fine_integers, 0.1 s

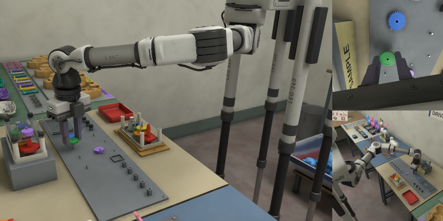R 825 -30 38, 0 0 -100, -94 -34 0, 30. Base. Camera 1036 792 457, -50 -78 -38, -85 53 3
82515,-3027,3781,25684,-18089,1,3004,0,0,0

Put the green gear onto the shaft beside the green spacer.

80405,-2856,6747,25320,-18587,-8,18,-1,3,0
